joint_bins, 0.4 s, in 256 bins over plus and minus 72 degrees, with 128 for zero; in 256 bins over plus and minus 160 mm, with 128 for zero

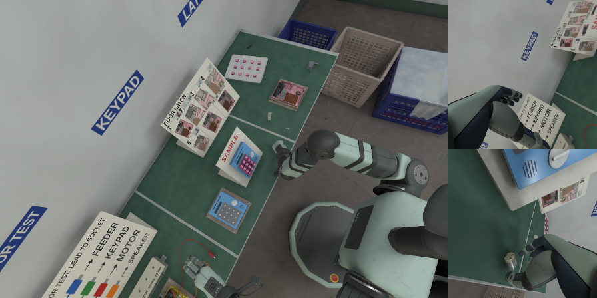R joints 121 -10 19 107 56 1 27, 478 -241 22, -21 -45 -87, 90 -44 0, 22, tips 13 15 105, 13 64 105, 5 37 62, -9 34 56. L joints 151 76 73 120 71 12 -63, 494 346 362, 49 16 -86, -86 21 -46, 81, tips 13 10 103, 18 -89 104, 3 -89 105, -11 -90 102. Torso joints 658. Base. Camera 363 162 1093, 33 -23 -91, -86 -48 -19

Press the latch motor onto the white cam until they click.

125 128 127 126 128 129 129 70 128 128 128 128 128 128 128 128 128 128 128 128 128 128 128 128 128 128 128 255 128 128 128 128 128 128 128 128 128 128 128 128 128 128 128 128
